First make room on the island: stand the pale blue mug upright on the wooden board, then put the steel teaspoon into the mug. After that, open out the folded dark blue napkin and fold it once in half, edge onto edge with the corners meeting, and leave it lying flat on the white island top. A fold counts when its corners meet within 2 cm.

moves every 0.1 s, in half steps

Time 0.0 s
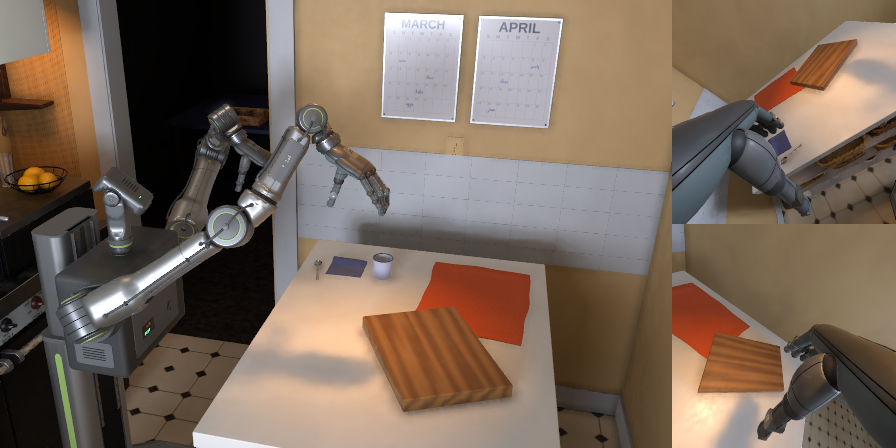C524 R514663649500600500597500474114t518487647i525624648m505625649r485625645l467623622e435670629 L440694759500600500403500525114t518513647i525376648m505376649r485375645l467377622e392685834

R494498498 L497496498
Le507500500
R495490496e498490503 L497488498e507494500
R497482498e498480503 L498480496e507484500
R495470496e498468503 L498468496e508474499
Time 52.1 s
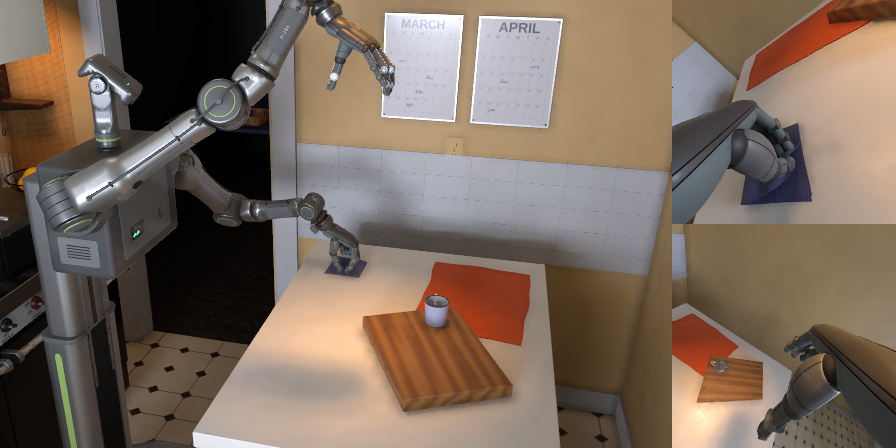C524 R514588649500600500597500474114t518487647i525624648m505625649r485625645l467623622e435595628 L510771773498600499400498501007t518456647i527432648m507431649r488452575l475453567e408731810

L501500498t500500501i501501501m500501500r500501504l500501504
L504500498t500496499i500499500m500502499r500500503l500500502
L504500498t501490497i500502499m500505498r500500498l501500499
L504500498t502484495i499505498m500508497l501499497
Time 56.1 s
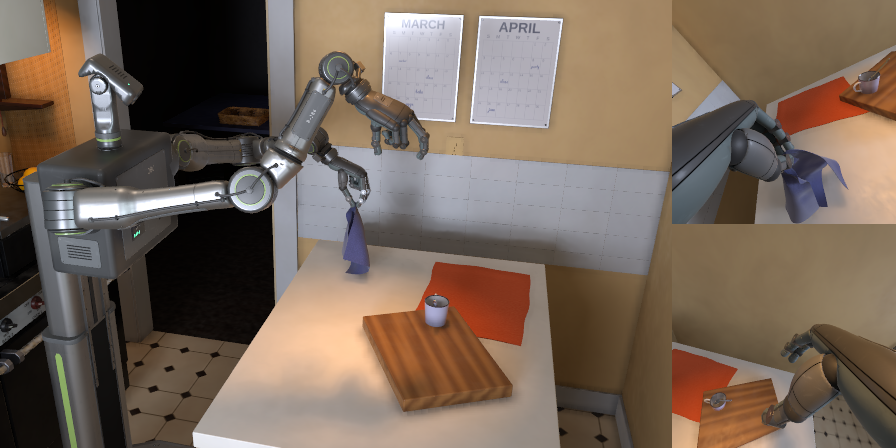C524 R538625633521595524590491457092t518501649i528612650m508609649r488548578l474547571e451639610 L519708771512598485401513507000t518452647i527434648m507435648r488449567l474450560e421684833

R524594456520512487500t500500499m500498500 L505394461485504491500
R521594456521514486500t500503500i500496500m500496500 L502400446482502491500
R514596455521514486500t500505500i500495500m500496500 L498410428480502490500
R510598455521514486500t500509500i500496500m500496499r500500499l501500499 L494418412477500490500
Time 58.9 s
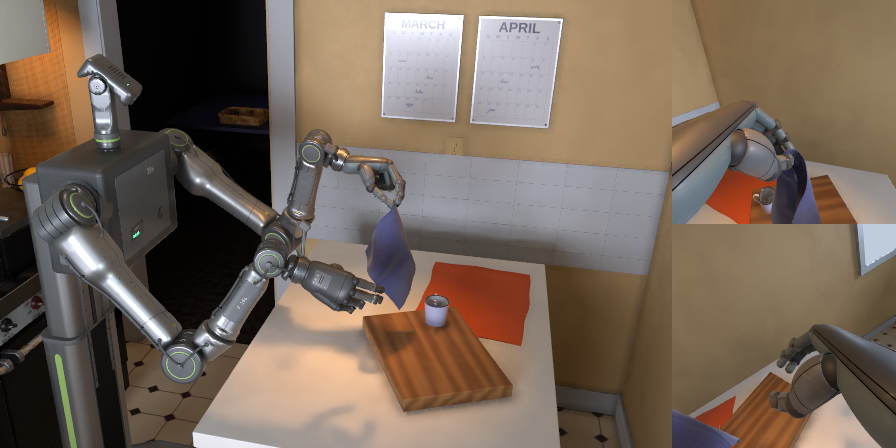C524 R520697599569550552560500420040t518526648i528585649m507584649r488548579l474546571e411737590 L538662649544577453411533470000t518452647i527434648m507435648r488449567l474450560e463706699

L534500397501484498500
L533498399501486498500
L534498400501486498500
L532498406501486498500
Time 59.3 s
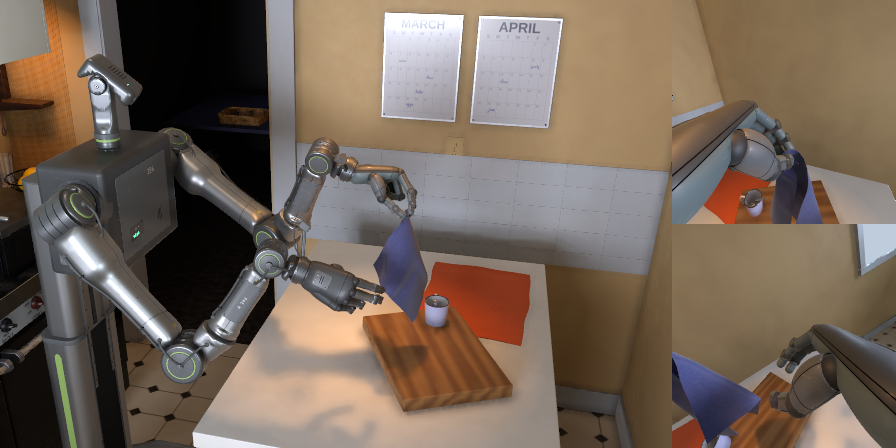C524 R520697599569550552561500420040t518526648i528585649m507584649r488548579l474546571e411737590 L544662632547577458413533463000t518452647i527434648m507435648r488449567l474450560e459700684

L524500433
hold
hold
hold
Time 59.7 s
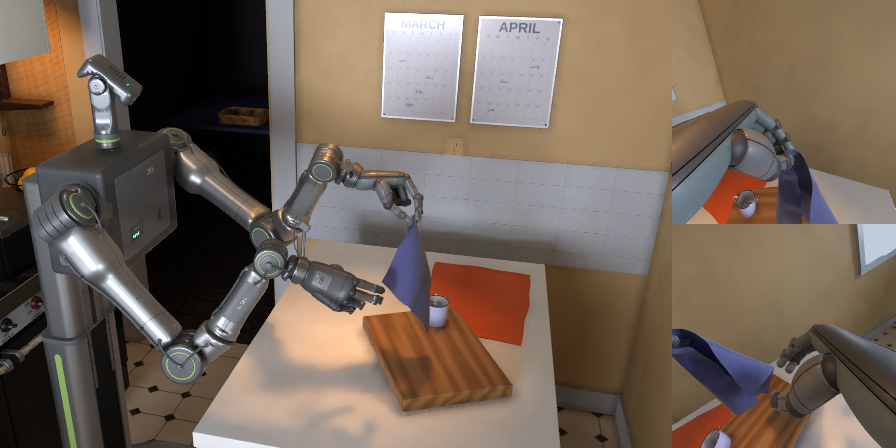C524 R520697599569550552561500420040t518526648i528585649m507584649r488548579l474546571e411737590 L546663624549577460414534461000t518452647i527434648m507435648r488449567l474450560e457695678

L501498508
hold
hold
hold
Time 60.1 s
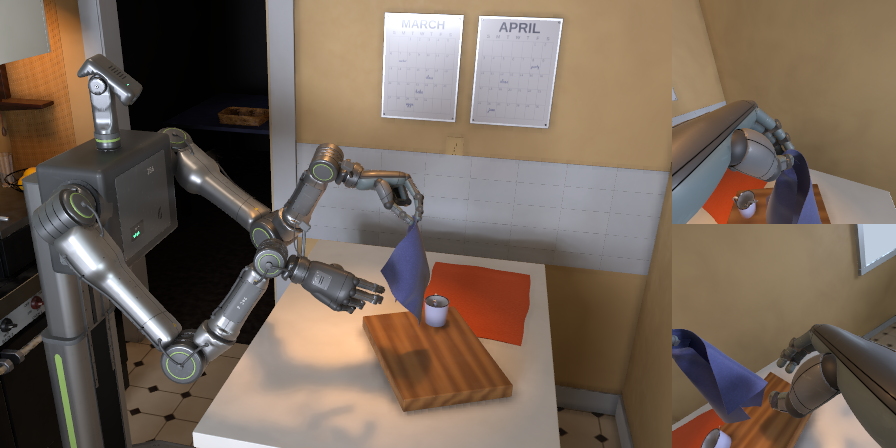C524 R520697599569550552561500420040t518526648i528585649m507584649r488548579l474546571e411737590 L546663625549577460415534460000t518452647i527434648m507435648r488449567l474450560e457695678

L500498507
R496496505 L501498508
hold
hold
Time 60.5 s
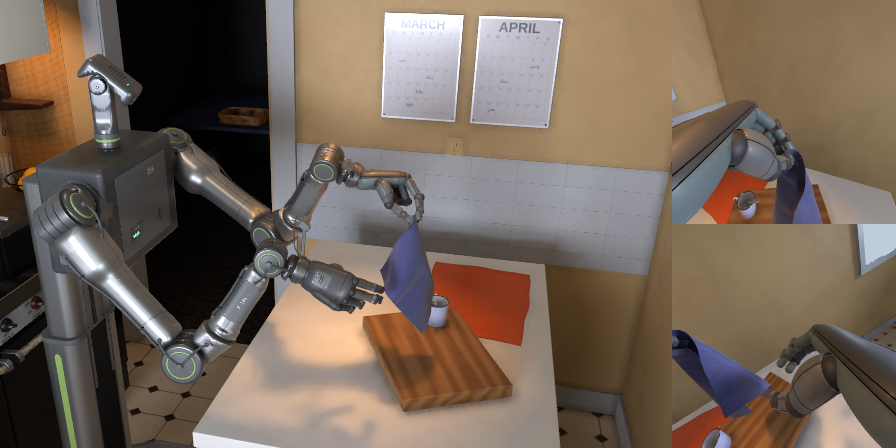C524 R520697599569550552561500420040t518526648i528585649m507584649r488548579l474546571e411737590 L547663626549577460415534460000t518452647i527434648m507435648r488449567l474450560e457695679

hold
hold
hold
hold
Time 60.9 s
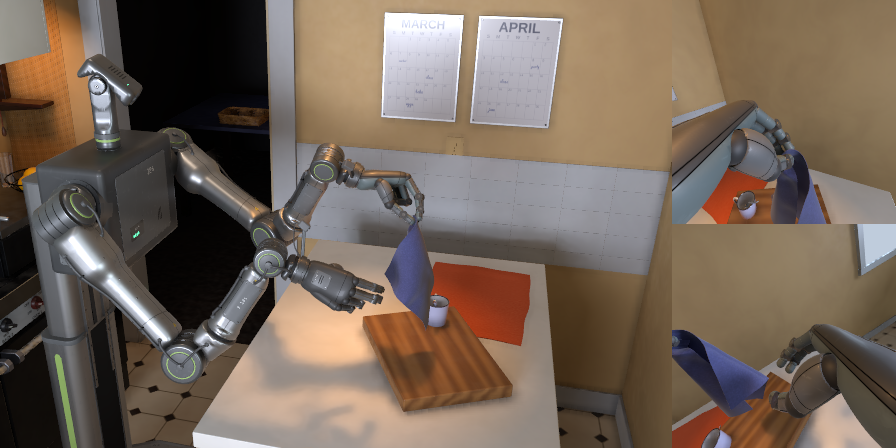C524 R519697599569550552561500420040t518526648i528585649m507584649r488548579l474546571e411737590 L547663626549577460415534460000t518452647i527434648m507435648r488449567l474450560e457695679

hold
hold
hold
hold
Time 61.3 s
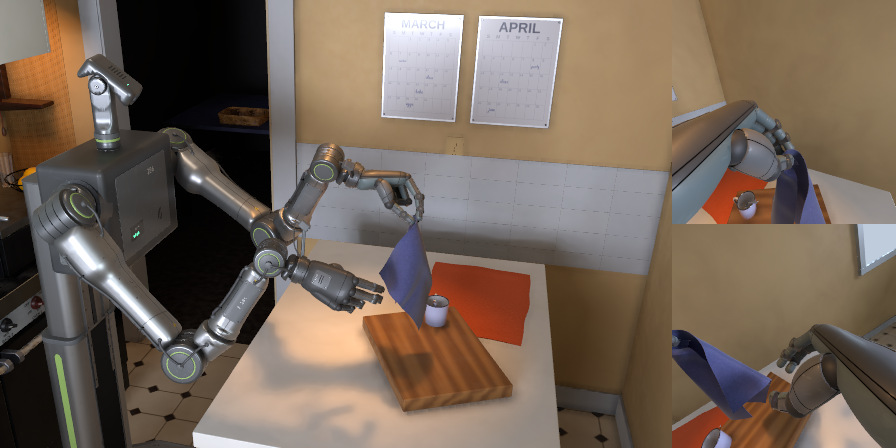C524 R520697599569550552561500420040t518526648i528585649m507584649r488548579l474546571e411737590 L547663626549577460415534460000t518452647i527434648m507435648r488449567l474450560e457695679

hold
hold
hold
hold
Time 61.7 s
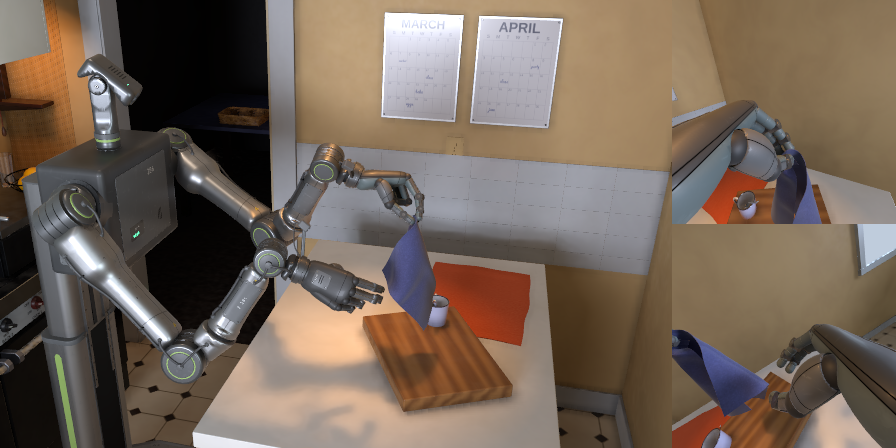C524 R520697599569550552561500420040t518526648i528585649m507584649r488548579l474546571e411737590 L547663626549577460415534460000t518452647i527434648m507435648r488449567l474450560e457695679

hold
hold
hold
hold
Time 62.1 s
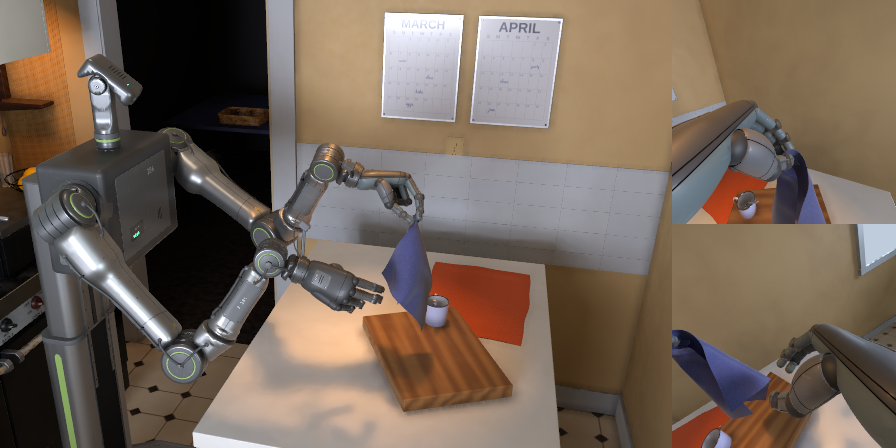C524 R519697599569550552561500420040t518526648i528585649m507584649r488548579l474546571e411737590 L547663626549577460415534460000t518452647i527434648m507435648r488449567l474450560e457695679

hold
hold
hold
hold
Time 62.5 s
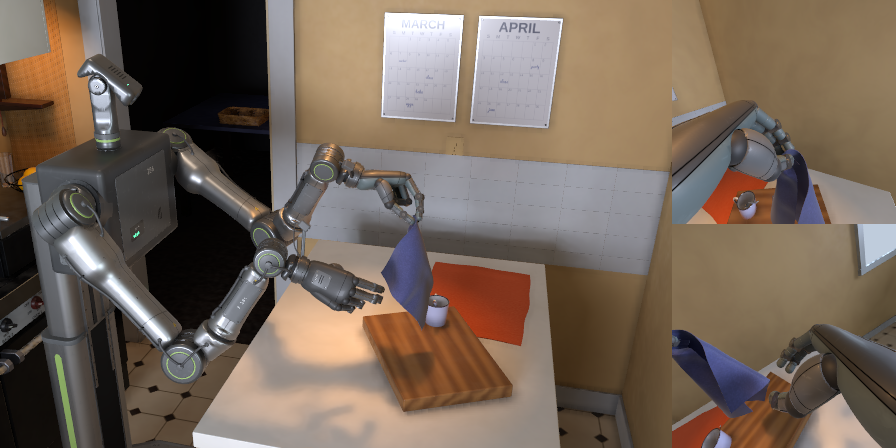C524 R519697599569550552561500420040t518526648i528585649m507584649r488548579l474546571e411737590 L547663626549577460415534460000t518452647i527434648m507435648r488449567l474450560e457695679

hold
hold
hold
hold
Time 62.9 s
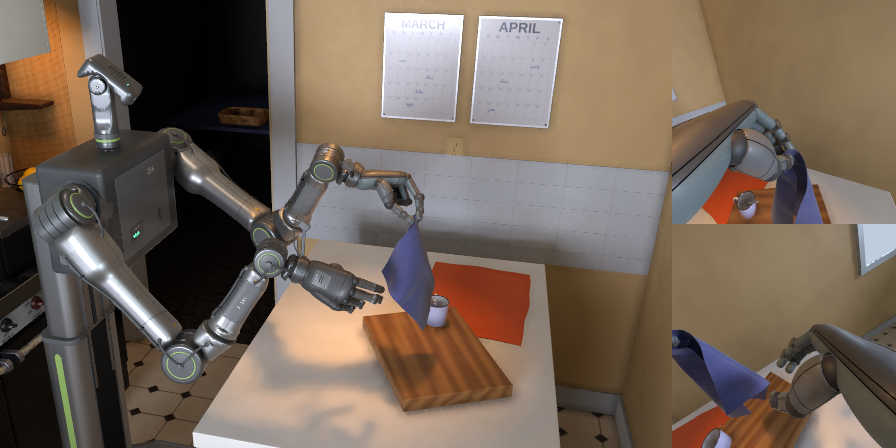C524 R519697599569550552561500420040t518526648i528585649m507584649r488548579l474546571e411737590 L547663626549577460415534460000t518452647i527434648m507435648r488449567l474450560e457695679

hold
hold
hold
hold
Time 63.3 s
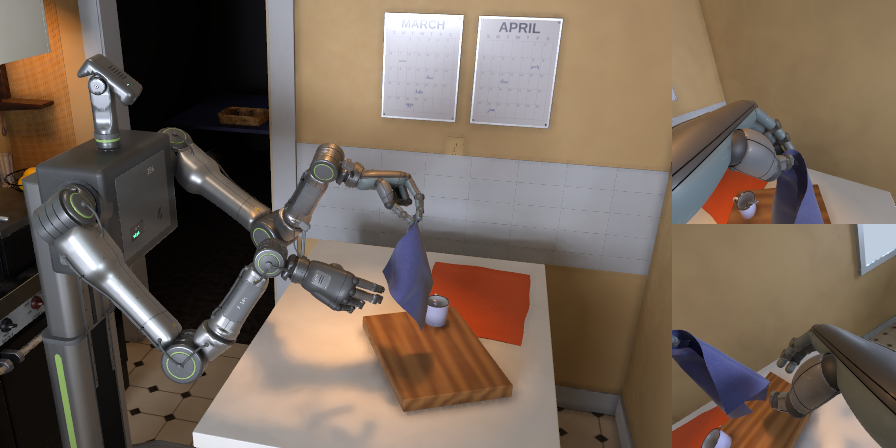C524 R519697599569550552561500420040t518526648i528585649m507584649r488548579l474546571e411737590 L547663626549577460415534460000t518452647i527434648m507435648r488449567l474450560e457695679

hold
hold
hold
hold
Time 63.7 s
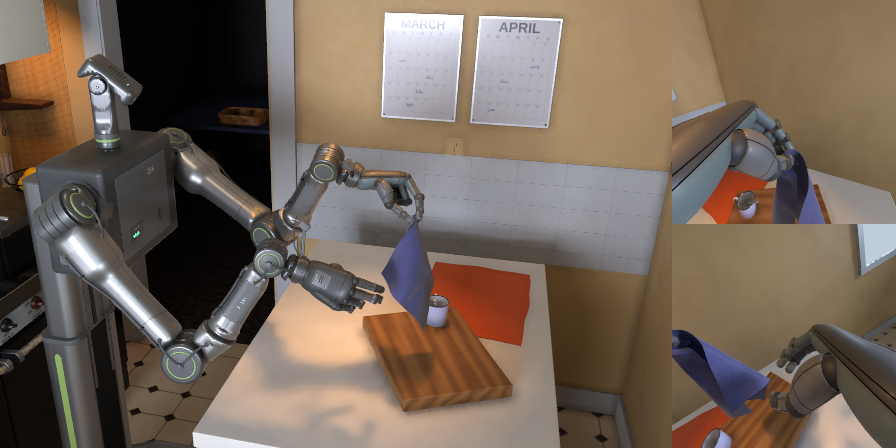C524 R519697599569550552561500420040t518526648i528585649m507584649r488548579l474546571e411737590 L547663626549577460415534460000t518452647i527434648m507435648r488449567l474450560e457695679

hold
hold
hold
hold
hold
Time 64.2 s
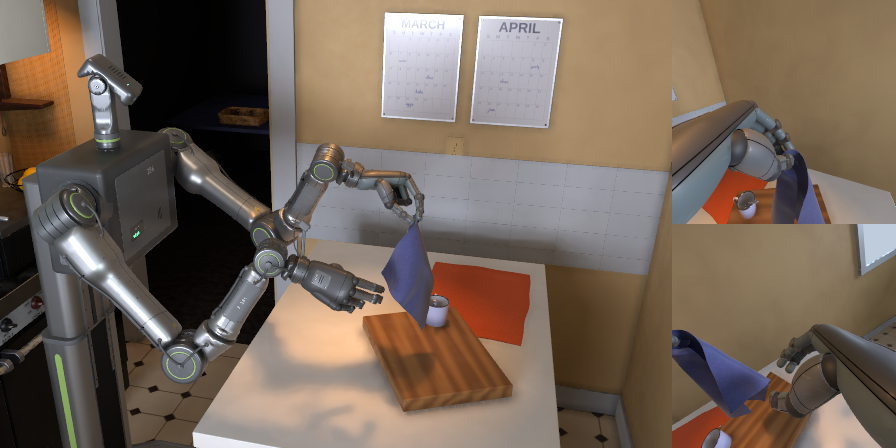C524 R519697599569550552561500420040t518526648i528585649m507584649r488548579l474546571e411737590 L547663626549577460415534460000t518452647i527434648m507435648r488449567l474450560e457695679

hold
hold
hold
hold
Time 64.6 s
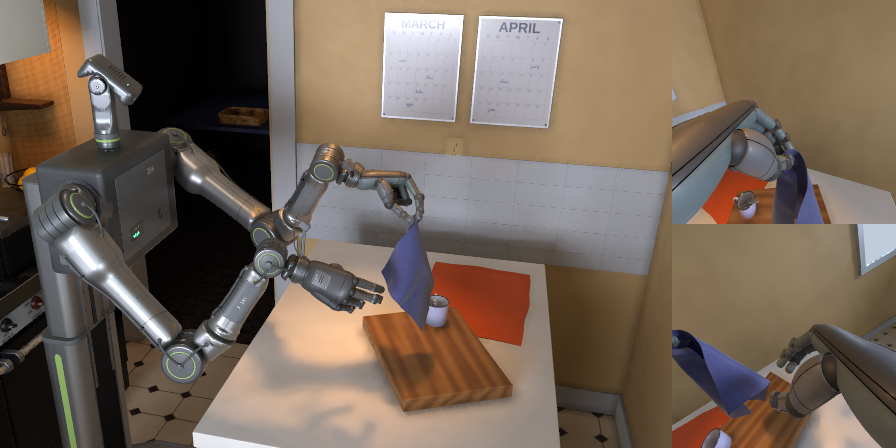C524 R519697599569550552561500420040t518526648i528585649m507584649r488548579l474546571e411737590 L547663626549577460415534460000t518452647i527434648m507435648r488449567l474450560e457695679

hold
R500492507504502495500m500501500 L498490506497488500500
R501486511506504492500t500499500i500501500m500502500 L498484509496476502500
R503480515507506488500 L497480510493466502500
R503478515507506488500i500501500 L497480510493462502500
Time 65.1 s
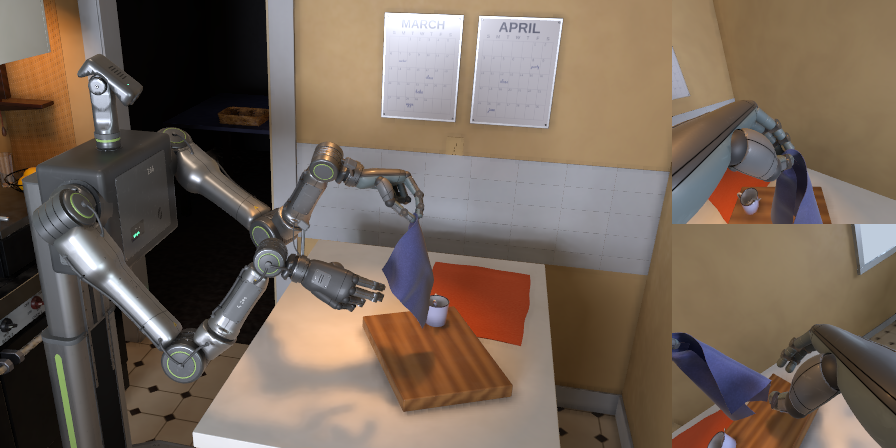C524 R520695600572546552559500419042t518526648i528585649m507586649r488548579l474546571e411737592 L547661626553577463419532451000t518452647i527434648m507435648r488449567l474450560e457693676

R505478516507506488500 L499480512493462502500
R505478516507508488500t500499500i500501500m500501500 L500480510492464504500
R507478518507508488500 L500480510492464504500
R505478516508508486500t500499500i500501500 L499480512492464504500
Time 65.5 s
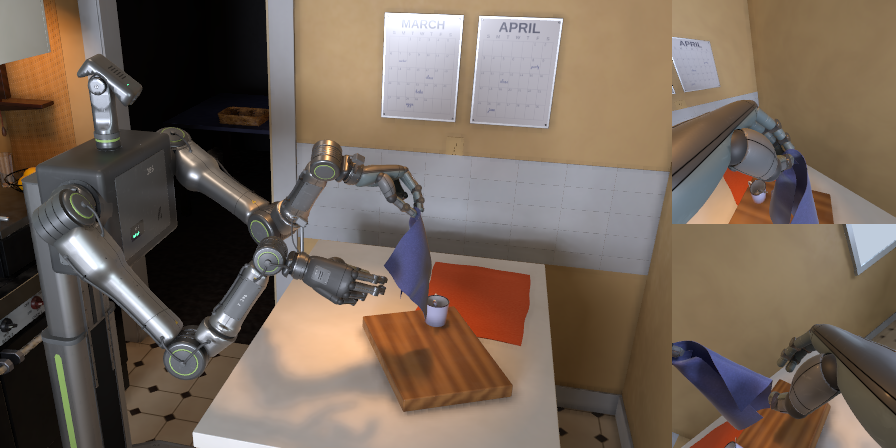C524 R522691602577539551556499417044t518525648i528586649m507587649r488548579l474546571e411738597 L548658628558576471431528434000t518452647i527434648m507435648r488449567l474450560e457686672

R505478516508506486500t500499500i500501500m500501500 L499478512493462502500
R505478516508506486500t500498500i500501500 L499478512493462502500
R505478516507506488500 L500478510492464504500
R505478516507506488500i500501500m500501500 L500480510492464504500
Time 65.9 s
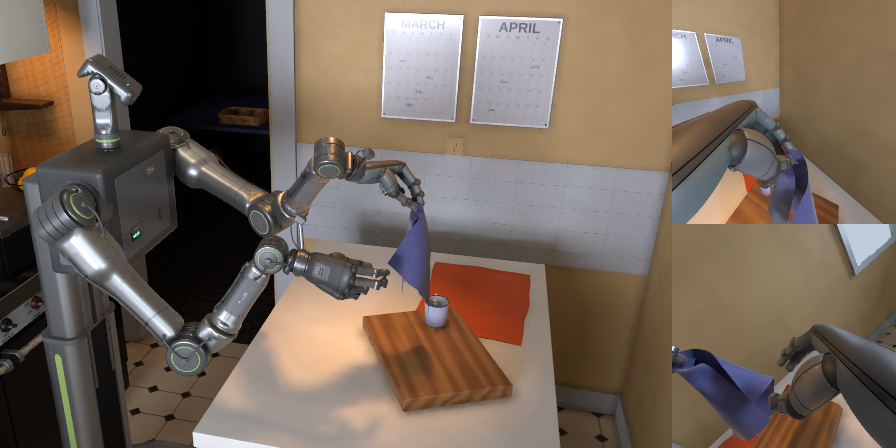C524 R523688605581530550553499415046t518524648i528587649m507588649r488548579l474546571e411739602 L548655630562576481446524419000t518452647i527434648m507435648r488449567l474450560e457677669

R505480516507506488500 L501478511492464504500
R507478518508508486500t500499500i500501500m500501500 L501480511492464504500
R507478518508508486500i500501500 L500478510492464504500
R505478516508508486500t500499500i500501500m500501500 L499478512492464504500
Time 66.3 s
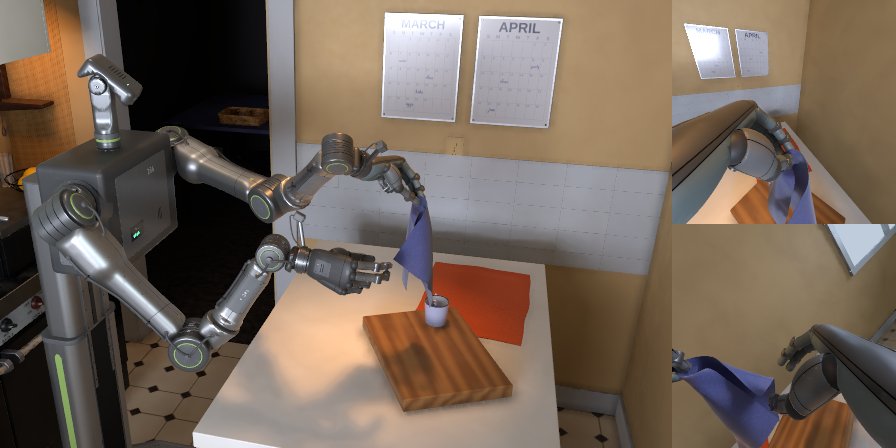C524 R524684607585522548549499413048t518523648i528589649m507589649r488548579l474546571e411739608 L549652631563577490464519409000t518452647i527434648m507435648r488449567l474450560e458664667

R505478516507506488500i500501500 L499478512493466502500
R505480516509506489500 L499484512496474502500
hold
hold
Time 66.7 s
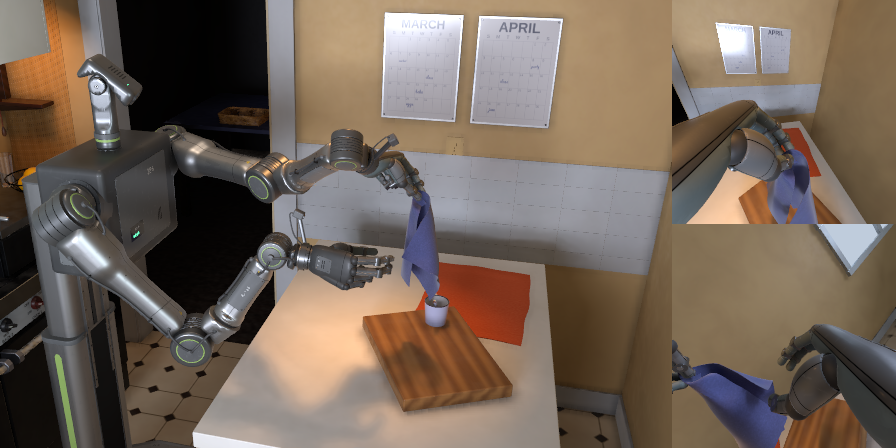C524 R526681609588515546546500411049t517522648i528589649m508589649r488548579l474546571e411739613 L549650633563577499479516403000t518452647i527434648m507435648r488449567l474450560e457650665

R499496504
L496498505
hold
hold
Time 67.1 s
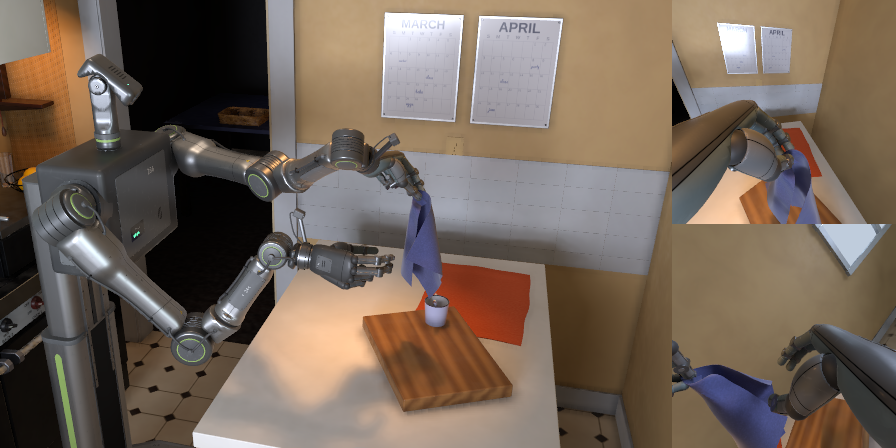C524 R526681609588514546546501411049t517522648i528589649m508589649r488548579l474546571e411739613 L549650633563578499479516403000t518452647i527434648m507435648r488449567l474450560e457649665

hold
hold
R498496503 L492498507
hold
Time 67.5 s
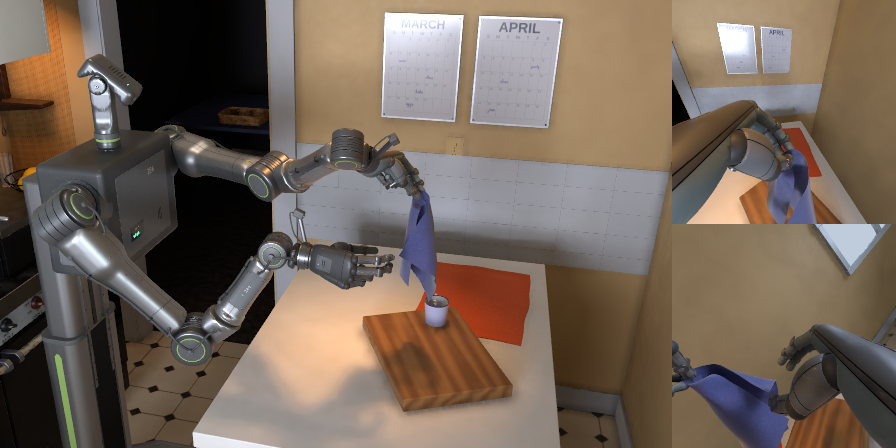C524 R526681609588514546546501411049t517522648i528589649m508589649r488548579l474546571e411739613 L549650633563578499479516403000t518452647i527434648m507435648r488449567l474450560e457649665

hold
L494498505
R498498503
hold
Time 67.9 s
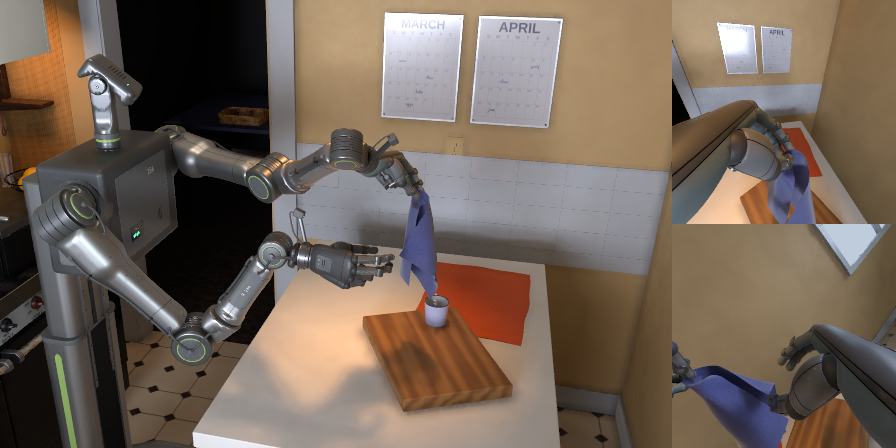C524 R526680609588514546546501411049t517522648i528589649m508589649r488548579l474546571e411739613 L549650633563578499479515403000t518452647i527434648m507435648r488449567l474450560e457650665

hold
hold
hold
hold
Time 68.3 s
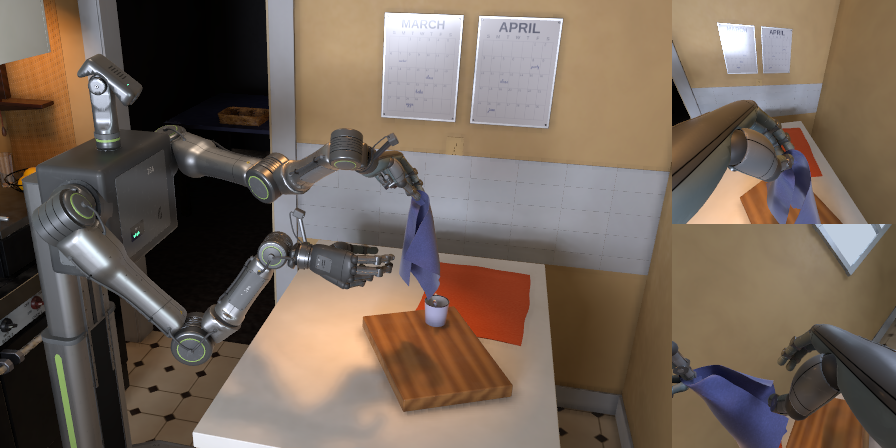C524 R526680609588514546546501411049t517522648i528589649m508589649r488548579l474546571e411739613 L549650633563578499479516403000t518452647i527434648m507435648r488449567l474450560e457651665

hold
hold
hold
hold
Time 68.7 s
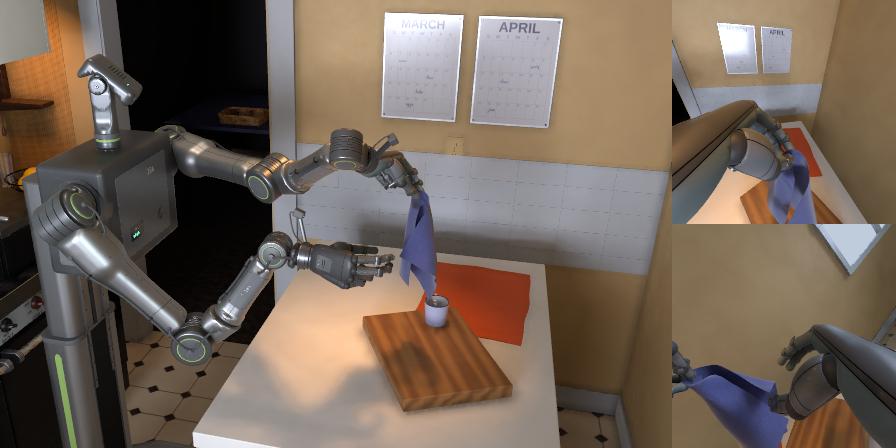C524 R526681609588514546546501411049t517522648i528589649m508589649r488548579l474546571e411739613 L549650633563578499479516403000t518452647i527434648m507435648r488449567l474450560e457651665

hold
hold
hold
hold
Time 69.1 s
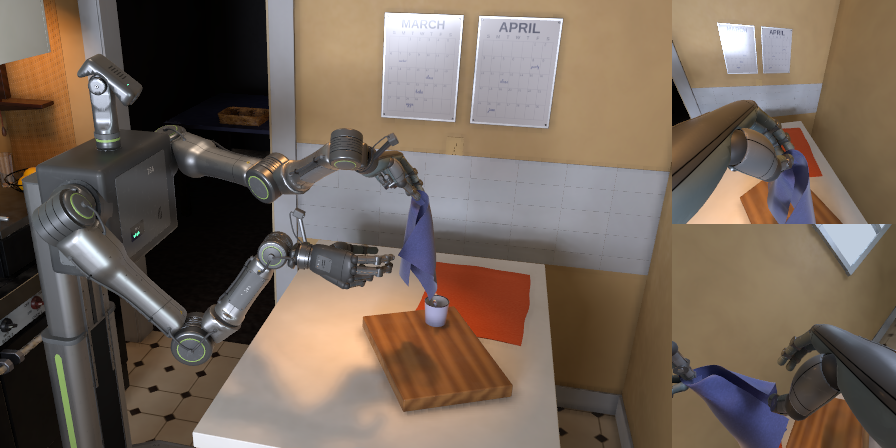C524 R526681609588514546546501411049t517522648i528589649m508589649r488548579l474546571e411739613 L549650633563578499479516403000t518452647i527434648m507435648r488449567l474450560e457651665

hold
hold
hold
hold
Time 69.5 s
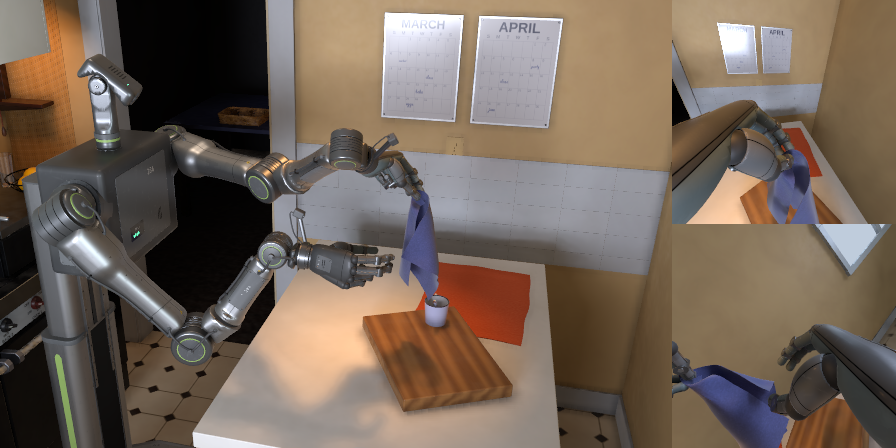C524 R526681609588514546546501411049t517522648i528589649m508589649r488548579l474546571e411739613 L549650633563578499479516403000t518452647i527434648m507435648r488449567l474450560e457651665

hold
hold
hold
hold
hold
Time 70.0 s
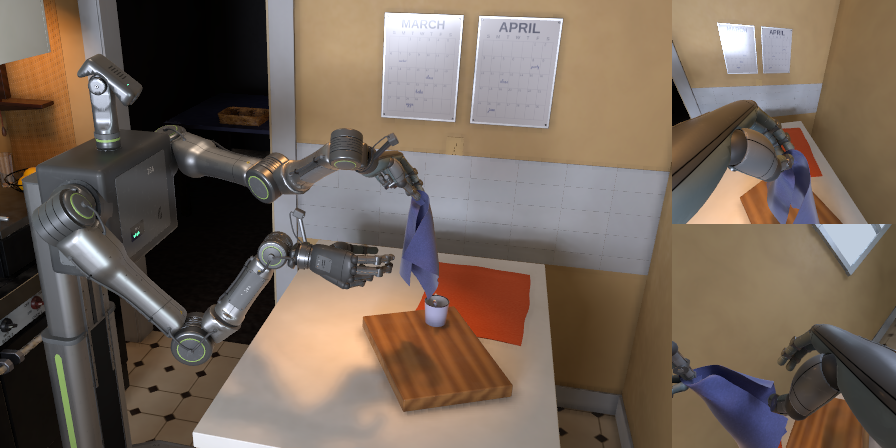C524 R526681609588514546546501411049t517522648i528589649m508589649r488548579l474546571e411739613 L549650633563578499479516403000t518452647i527434648m507435648r488449567l474450560e457651665

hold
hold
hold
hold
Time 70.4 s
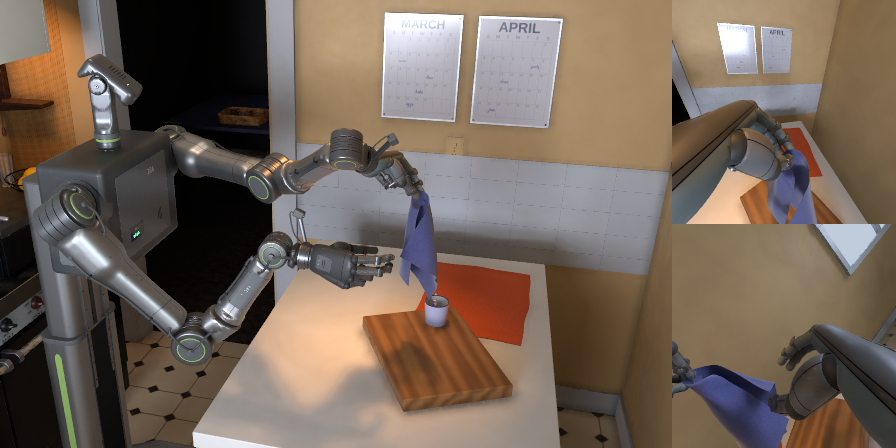C524 R526681609588514546546501411049t517522648i528589649m508589649r488548579l474546571e411739613 L549650633563578499479516403000t518452647i527434648m507435648r488449567l474450560e457651665

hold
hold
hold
R501498506497500498500i500499500m500499500
R517498513485500496500
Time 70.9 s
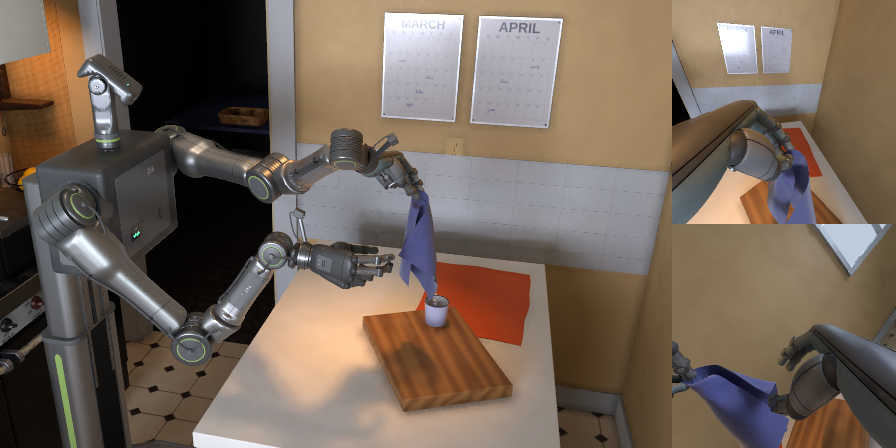C524 R526680609588514545546500411049t517522648i528589649m508589649r488548579l474546571e411739613 L549650633563578499479516403000t518452647i527434648m507435648r488449567l474450560e457651665

R537500524472502494500t500501500i500498500
R552500530466502494500t501504500m500499500r500500499
R554504532466502494500t501509499i500497500m500497500r500500497l501501498
R548506527477502497500t500501500i500499500m500499500r500501500l501500500
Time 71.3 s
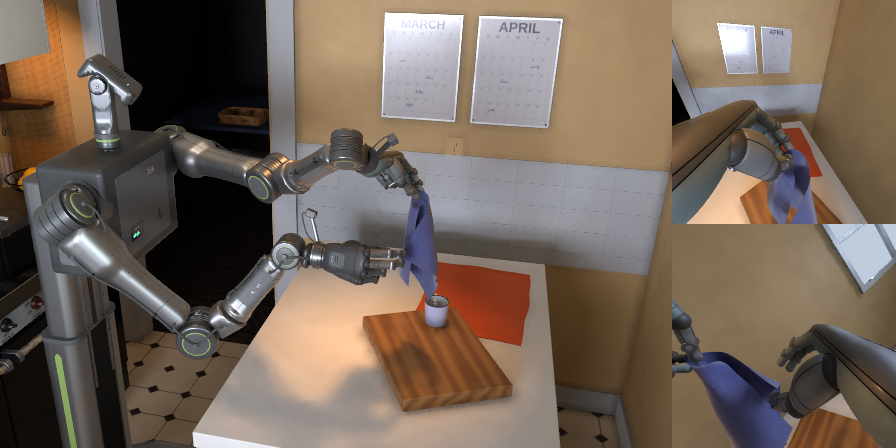C524 R535681613589519542545482412041t518528648i528586649m507587649r488548577l475547570e413737617 L549650633563578499479516403000t518452647i527434648m507435648r488449567l474450560e457650665

R538504522487502497500i500499500m500499500r500500501
R533504520
R529504518498500499500t500499500m500499500
R529506518
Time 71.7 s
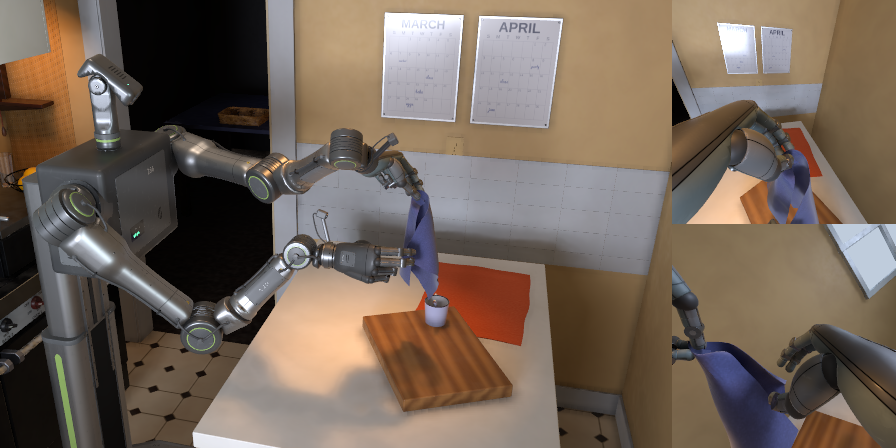C524 R541683616589520541544479413043t518525648i528586649m507586649r488548578l475546571e415735619 L549650633563578499479516403000t518452647i527434648m507435648r488449567l474450560e457651665

R529504515t500501500
R519502512
hold
hold
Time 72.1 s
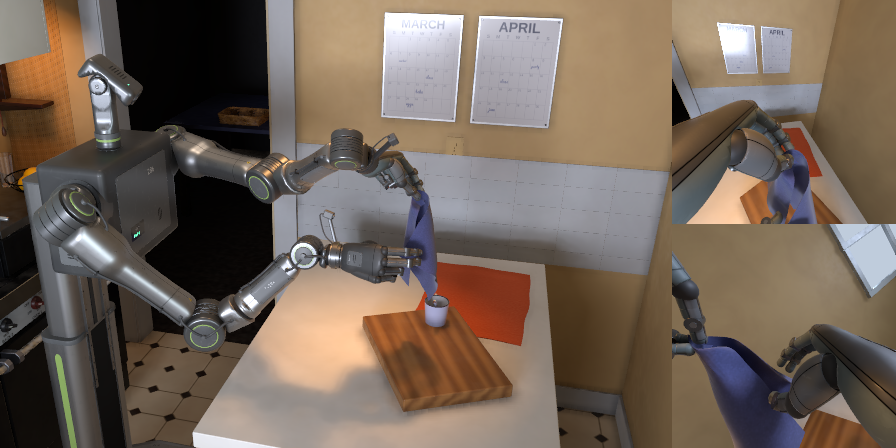C524 R544683618589520541545479413042t518526648i528586649m507586649r488548579l475546571e417733620 L549650633563578499479516403000t518452647i527434648m507435648r488449567l474450560e457651665

hold
hold
R499498502
hold
hold
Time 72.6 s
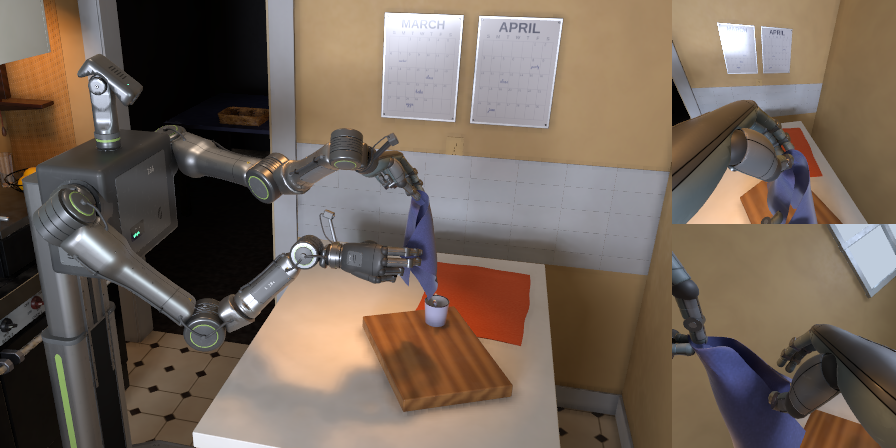C524 R544683618589520541545479413042t518526648i528586649m507586649r488548579l475546571e417733620 L549650633563578499479516403000t518452647i527434648m507435648r488449567l474450560e457651665

hold
hold
hold
hold
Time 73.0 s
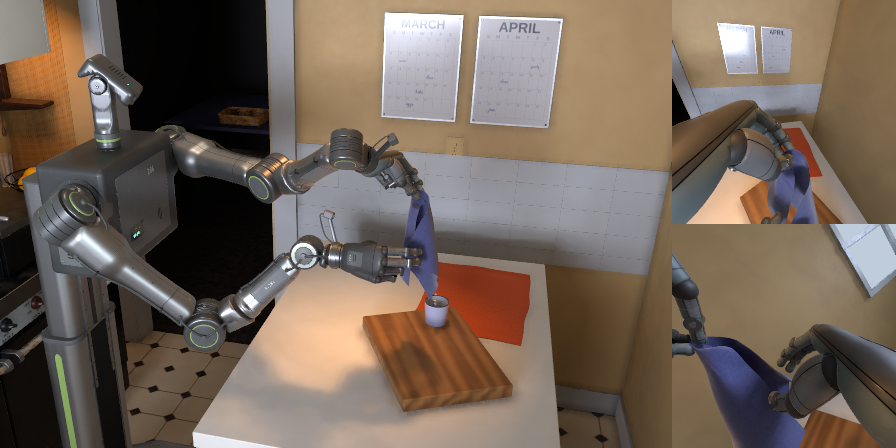C524 R544683618589520541544479413042t518526648i528586649m507586649r488548579l475546571e417733620 L549650633563578499479516403000t518452647i527434648m507435648r488449567l474450560e457651665

hold
hold
hold
hold
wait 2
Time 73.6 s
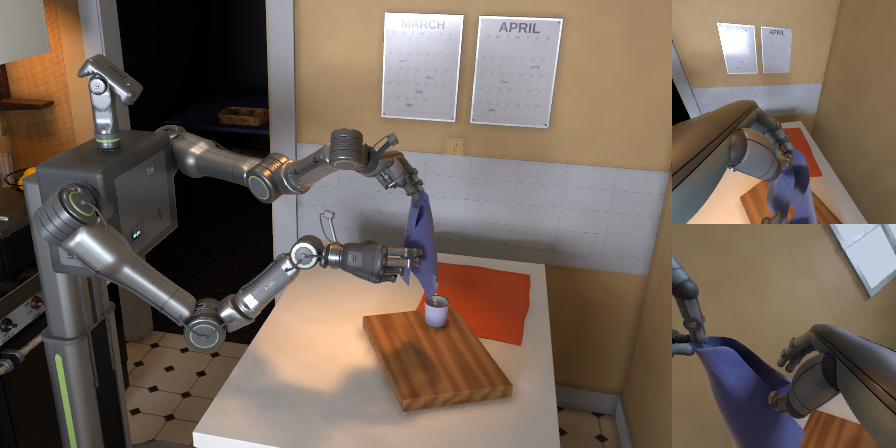C524 R544683618589520541544479413042t518526648i528586649m507586649r488548579l475546571e417733620 L549650633563578499479516403000t518452647i527434648m507435648r488449567l474450560e457651665

hold
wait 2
R500498503t500501500i500499500
R504498501t500504500i500496500m500496500
Rt500505500i500495500
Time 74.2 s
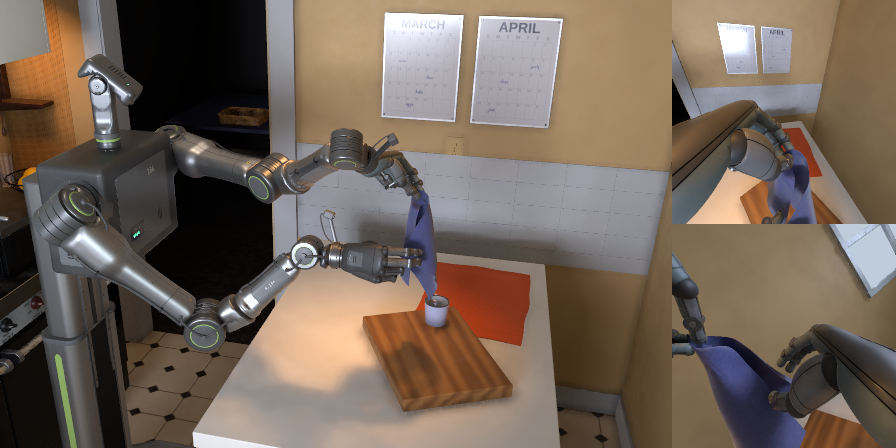C524 R545684618589520541545479413040t518527648i528585649m507585649r488548578l475546571e417733619 L549650633563578499479516403000t518452647i527434648m507435648r488449567l474450560e457651665

Rt500505500i500495500m500495500
Rt500504500i500495500m500495500
Rt500504500i500495500m500496500
Rt500504500i500495500m500495500
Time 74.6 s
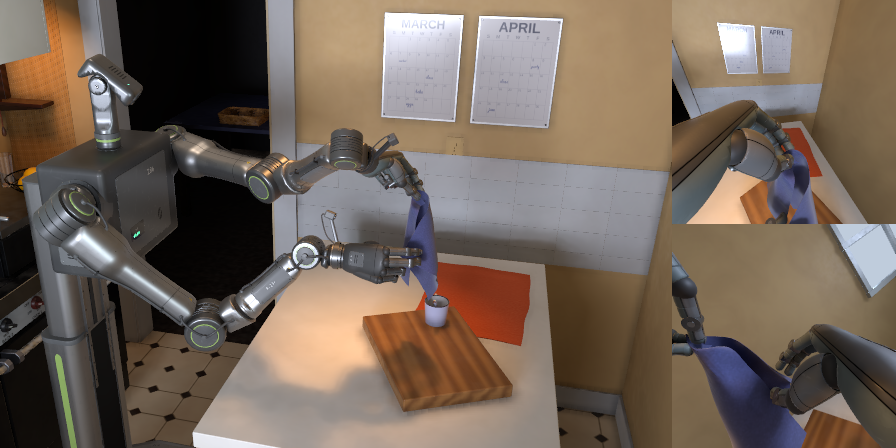C524 R545684618589520541545479413027t518533648i528578649m507578649r488548579l475546571e418733619 L549650633563578499479516403000t518452647i527434648m507435648r488449567l474450560e457651665

Rt500504500i500495500m500495500
Rt500504500i500495500m500495500
Rt500504500i500495500m500495500
Rt499505500i500494500m500495500
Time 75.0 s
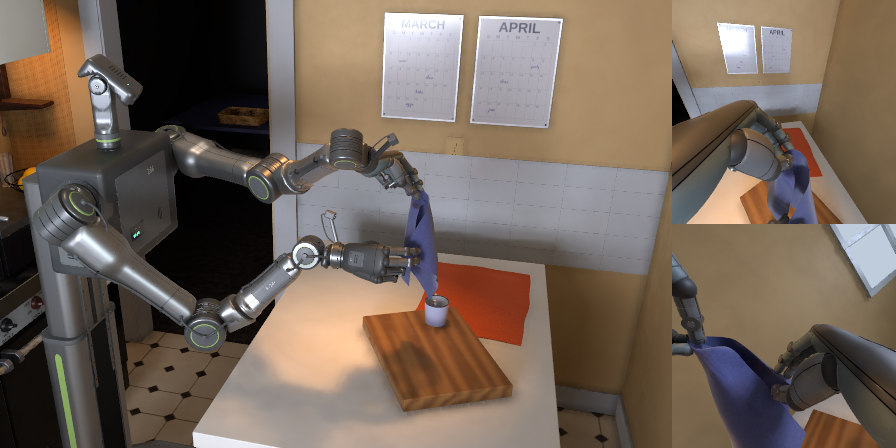C524 R545684618589520541544479413016t518538648i528571649m507572649r488548579l475546571e418733619 L549650633563578499479516403000t518452647i527434648m507435648r488449567l474450560e457651665

Rt499505500i500494500m500495500
Rt500505500i500494500m500495500
Rt500505500i500494500m500495500
Rt500505500i500494500m500495500
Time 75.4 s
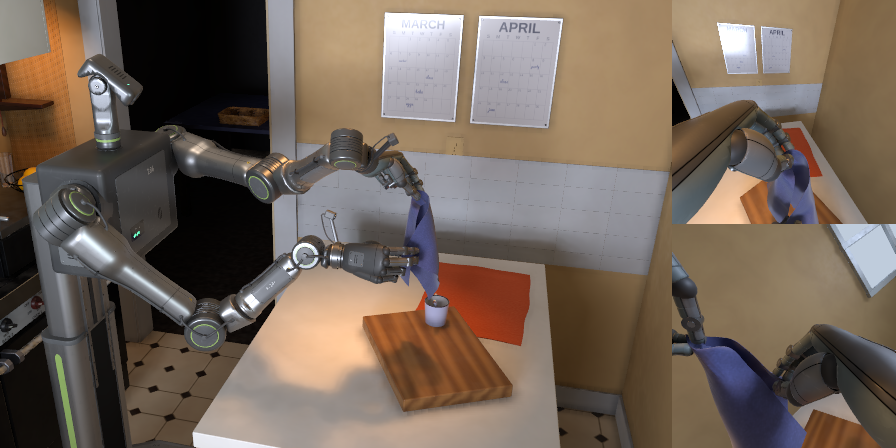C524 R545684618589520541544479413005t518544648i528565650m507566649r488548579l475546571e418733619 L549650633563578499479516403000t518452647i527434648m507435648r488449567l474450560e457651665

Rt500505500i500493499m500495500
Rt500505500m500495500
Rt500506500m500495500
Rt500507499m500495499
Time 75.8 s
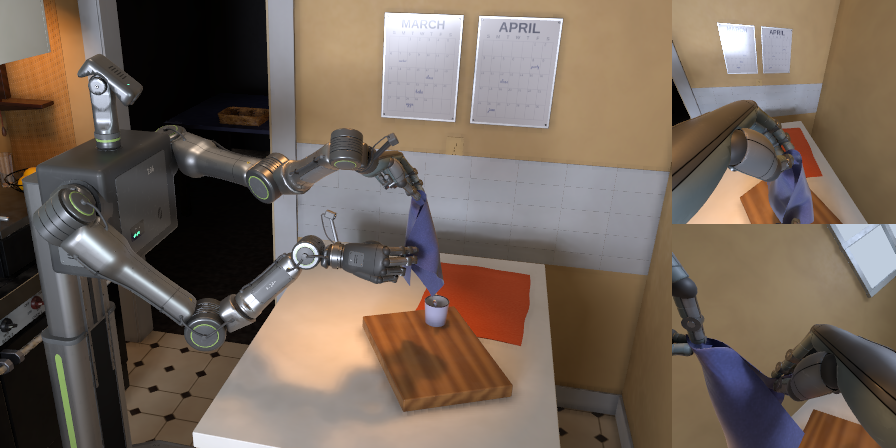C524 R545684618589520541544479413000t517546649i529560650m508561650r488548579l475546571e418733619 L549650633563578499479516403000t518452647i527434648m507435648r488449567l474450560e457651665

Rt501510497i498495498m500496498r500500499l500500499
Rt502515495i497492497m499493496r500500497l500500497
Rt502519493i497490496m499491495r500500496l501500497
Rr500500496l501501497
